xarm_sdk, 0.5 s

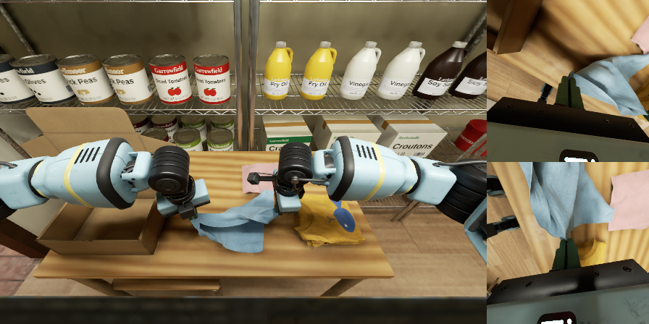R 412 -104 955, 12 2 -99, 99 6 12, 2. L 378 142 973, 12 1 -99, 36 -93 4, 2. Base. Head 0 44. Camera 105 0 1439, 72 0 -69, 0 -100 0
right.set_servo_cartesian([411.6, -104.3, 955.0, 173.1, -0.7, 93.8])
right.set_gripper_position(16)
left.set_servo_cartesian([377.5, 141.6, 972.9, 177.9, -6.7, 21.3])
left.set_gripper_position(17)
base.move(0.0, 0.0, 0.0)
head.move(0.1, 44.0)

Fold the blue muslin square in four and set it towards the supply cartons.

right.set_servo_cartesian([406.5, -111.3, 993.6, 170.3, -0.9, 93.4])
right.set_gripper_position(0)
left.set_servo_cartesian([381.0, 142.2, 1005.2, 179.6, -10.2, 0.3])
left.set_gripper_position(28)
head.move(0.1, 43.9)
